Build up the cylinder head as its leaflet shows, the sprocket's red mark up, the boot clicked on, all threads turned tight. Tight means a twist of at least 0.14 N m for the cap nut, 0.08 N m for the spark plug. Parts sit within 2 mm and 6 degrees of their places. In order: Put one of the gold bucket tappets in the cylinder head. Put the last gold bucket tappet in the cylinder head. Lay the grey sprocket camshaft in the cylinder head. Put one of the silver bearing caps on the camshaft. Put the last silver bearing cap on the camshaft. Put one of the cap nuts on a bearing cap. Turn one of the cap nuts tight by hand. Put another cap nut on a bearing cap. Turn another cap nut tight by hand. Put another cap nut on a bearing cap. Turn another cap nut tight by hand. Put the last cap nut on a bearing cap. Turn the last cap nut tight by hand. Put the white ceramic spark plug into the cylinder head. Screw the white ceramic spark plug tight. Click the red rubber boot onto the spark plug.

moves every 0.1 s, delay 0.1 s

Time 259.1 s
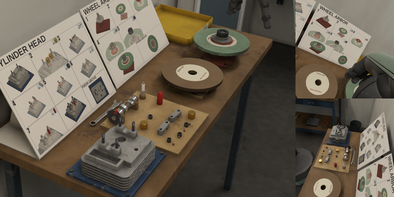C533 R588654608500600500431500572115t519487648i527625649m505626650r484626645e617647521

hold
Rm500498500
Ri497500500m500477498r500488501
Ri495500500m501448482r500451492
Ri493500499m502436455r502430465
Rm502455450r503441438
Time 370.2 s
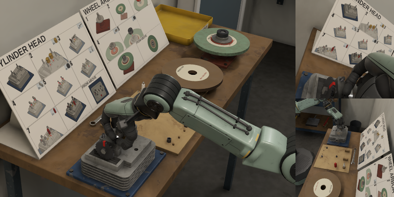C533 R491703506496600506439493579000t523542628i526569630m508552581r487549572e595671459

R499500499500504500500
R499500499500511500500m500501497r500501497
R498500499500517500500
R498500498500518500500
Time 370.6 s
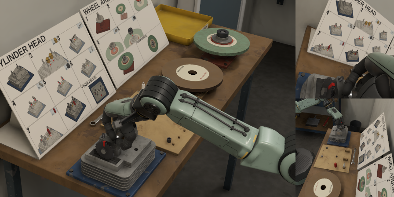C533 R491703506497600506448493585000t523542628i526569630m508553577r487550569e594671458

R498500498500518500500t503519489i502482488m500501499r500502499
R497500499500519500500
R498500499500518500500
R499500499500515500500
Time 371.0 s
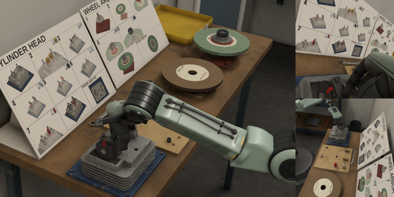C533 R491703505498600507474492596001t521542628i525569631m508554576r487552567e587669458

R500500500499513500500
R501500500499513499500
R501500500500513499500
R502500500500513500500
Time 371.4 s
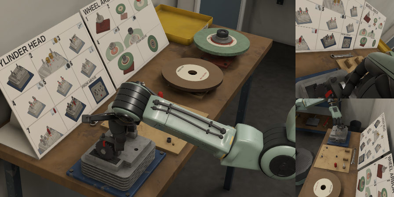C533 R491703505500600507494493600001t521542628i525569631m508554576r487552567e582666458

R503500499500512500500
R503500499500511499500
R503500499500510499500
R504500499500508500500
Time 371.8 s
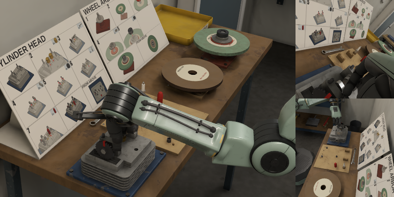C533 R492703505501600507511493599001t521541628i525569631m508554576r487552567e577664458

R504500499500506500500
R505500499500505500500
R505500499500504500500
R505500499
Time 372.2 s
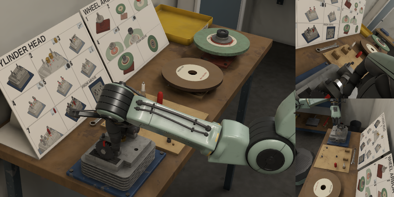C533 R493703505501600507519493598001t523541628i524568630m508554576r487552567e574663458

hold
hold
R499500501500492500500t502515492i503487492
R496500501500484500500t501505498i501495498
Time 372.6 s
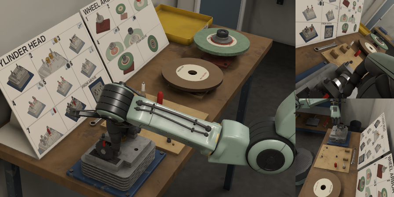C533 R493703505501600507519493598001t524542628i524568630m508554576r487552567e574663458

R495500501500482500500t500499500i499500500
R495500501500484500500i499500500
R496500500500488500500t500499500i500501500
R498500500500493500500t500499499
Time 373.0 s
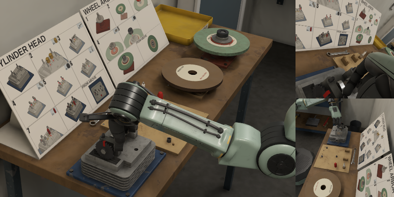C533 R492703505500600507495493600004t524540629i524570631m508554576r487552567e580666458

R500500500500497501500t500497500i499502499
Rt500496500i499504499
hold
Rt500499500i500503500m500499503r500499503
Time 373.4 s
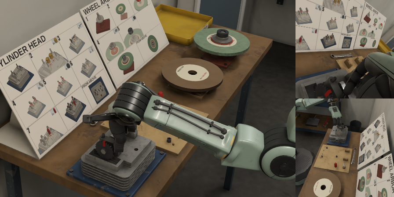C533 R492703505499600507491493599008t524536628i524573630m508554576r487552567e582667458

Rt499501500m500498508r500498506
Rm500498509r500499506
Rm500499508r500499506
R501499500m500501506r500499506
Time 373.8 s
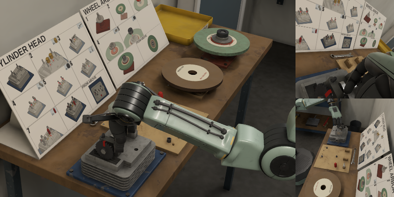C533 R492703505499600507491493599008t523537628i524575630m508552584r487551573e582667458

Rr500498505
hold
hold
R500500500500494500500m500500501
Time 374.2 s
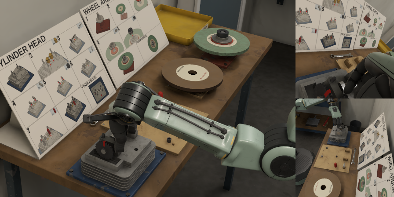C533 R492703505499600507491493599008t523537628i524575630m508553589r487548579e582667458

R499500500500489500500
R500500501500488500500
R500500501500487500500
R500500500500487500500
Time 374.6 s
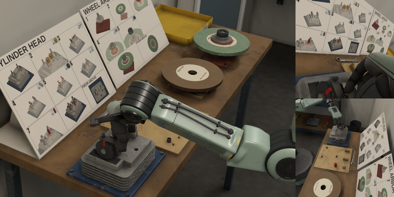C533 R492703505499600507475493597008t523537628i524575630m508553590r487548579e586668458

R499500500500488500500
R500500500500492501500
hold
hold
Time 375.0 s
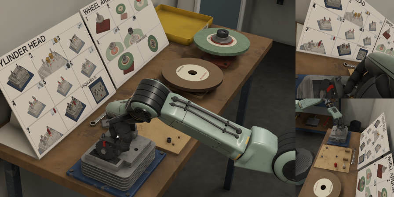C533 R492703505497600506461493592008t523537628i524575630m508553590r487548579e590670458

hold
R499500500t500501500i500499500
R499500500t499504500i500496500
R499500500
Ri500496500
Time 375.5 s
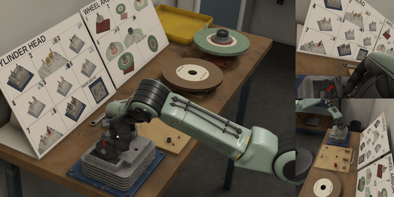C533 R491703505497600506461493592005t522539628i524573630m508553590r487548579e590670458

Rt500502500i500496500
Rt500497500i500496500
Rt500499500i500499500
Rt501507496i501494496m500500498r500500499
Rt502516493i503487492m500499496r500500496
Rt503520490i504483489
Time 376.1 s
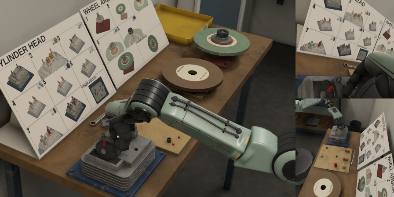C533 R491703506497600506461493592002t522540628i524569630m508553589r487548579e590670458

Rt503518491m500500496r500500496
Rt503519490i504481489m500500496r500500497
R500499500500501500500i504481489m500500496r500500497
R500500500500508500500m500500496r500501497
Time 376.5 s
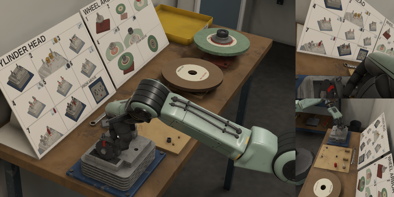C533 R491703505497600506461493592000t522542628i524569630m508552584r487549574e590670458

R500500500500515500500t503520489m500500496r500501497
R499500499501518499500
R499500499500518499500m500500497r500501497
R499500500500518500500
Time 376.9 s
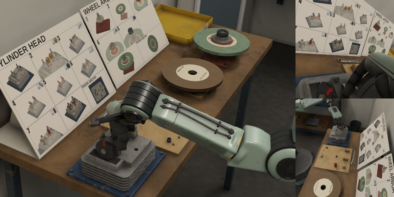C533 R491703505499600507480493598000t520542628i525569631m508552579r487550570e585668458

R500500500500517500500t506520489m500501498r500501498
R500501500500513500500
R501501500499508499500
R502501500499506499500
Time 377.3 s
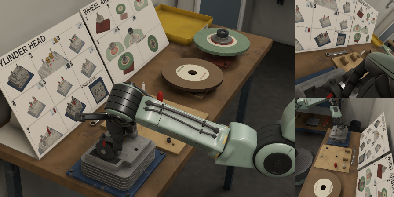C533 R491703505500600508503492600000t518542628i525569631m508553576r487551568e578665458

R503501500500505500500
R504501500500505500500
R504501500499505499500
R505501500499505499500
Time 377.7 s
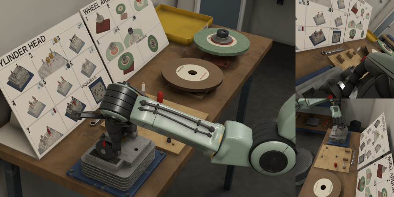C533 R491703505500600507511493599000t518542628i525569631m508553576r487551568e576664458

R506501499500505500500
R506501499500505500500t509520489m500501499r500501500
R507501499
R508501499500503499500
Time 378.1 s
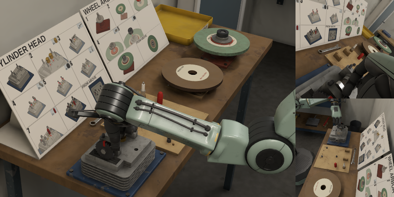C533 R491703505501600507517493598000t518542628i525569631m508554576r487551568e574663458

R508501499
hold
R504501500499501500500
hold
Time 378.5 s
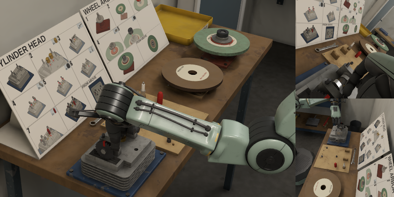C533 R492703505501600507519492598001t524541629i525569631m508554575r487552568e574663458

R504501499
hold
hold
R500501500500492500500t502516492i503486492
R498500501500485500500t500505498i501495498
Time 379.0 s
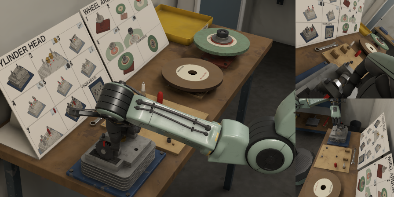C533 R493703505501600507520493598001t525541629i525569630m508554575r487552568e574663458

R497500501500483500500t500499500i499500500
R497501501501484500500
R498501500501488500500t500499500i499501500
R500501500500493500500t500499500
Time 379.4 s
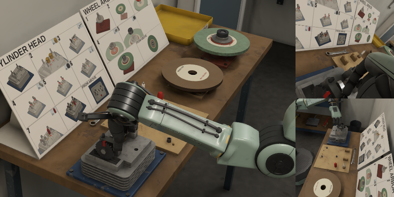C533 R492703505500600507497493600003t524540629i525570631m508554575r487552568e580666458

Rt500497500i499503499
Rt500495500i499506499m500499504r500499503
R500500500t499496500m500498508r500499506
Rt499499500m500498509r500499506
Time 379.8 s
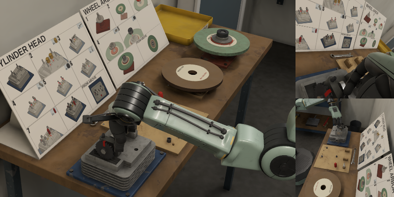C533 R492703505500600507490493599007t524537629i524573630m508554576r487551568e582667458

R500498500t499499500i500502500m500499508r500499506
R500490500m500500506r500498505
R501481502500501500500t499499500r500498505
R504476511500502500500
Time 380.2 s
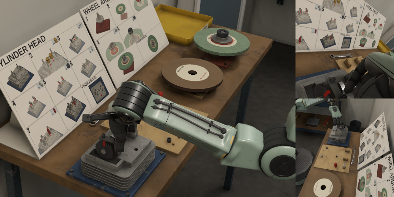C533 R492701505500600507491493599010t523535629i524577630m508552587r487549576e582666458

R508477523500503500500m499501501
R511488536500503500500
R514501545500503500500m500500501
R516507548500504500500
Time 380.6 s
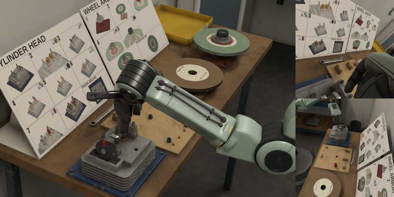C533 R496693517500600507495493600011t522535629i524577630m508553589r487548579e581666463

R516508548500504500500
R515509548501504500500
R515509548501504500500
R515508547501504500500
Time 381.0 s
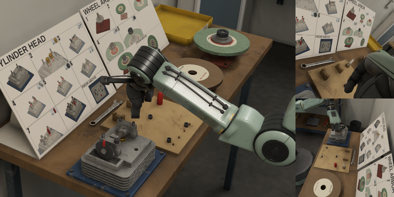C533 R503696536500600506500494600011t522535629i524577630m508552590r487548579e582665469

R515508548501504500500
R515509548501504500500
R515511546501504501500
R513518541501504501500
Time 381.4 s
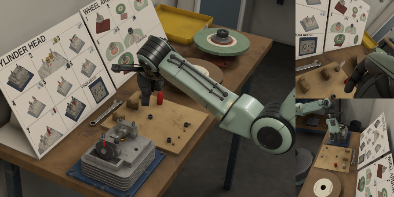C533 R511701560501600506507494600011t522535629i524577630m508552590r487548579e583663479

R511526535501504500500
R507532522501503500500
R503533510501502501500
R501531503501502501500
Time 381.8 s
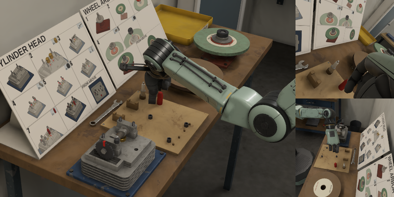C533 R516711572501600506512494599011t522535629i524577630m508552590r487548579e582661483

R500526500501502500500
R499519499
R499514499
R500507499
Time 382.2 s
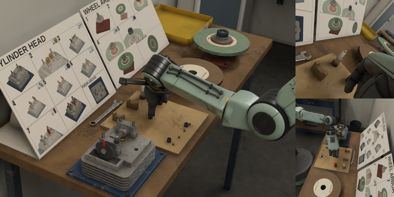C533 R516722573501600507514493599011t522535629i524577630m508552590r487548579e582661484

R501502499
hold
hold
R498508500
